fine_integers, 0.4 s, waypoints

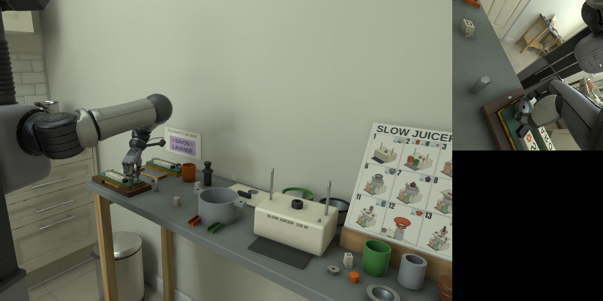R 421 -116 890, 0 0 -100, -100 0 0, 12, tips 12 22 105, 13 56 106, 5 37 55, -8 35 49. Base. Camera -530 -792 1331, 91 30 -28, 32 -95 2
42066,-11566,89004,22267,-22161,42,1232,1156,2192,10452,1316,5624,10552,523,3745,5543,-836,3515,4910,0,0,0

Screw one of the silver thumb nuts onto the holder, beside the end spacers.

41996,-11569,88921,18151,-25639,44,1048,1250,2194,10451,1319,5526,10553,521,3760,5484,-838,3512,4920,-1,-9,0
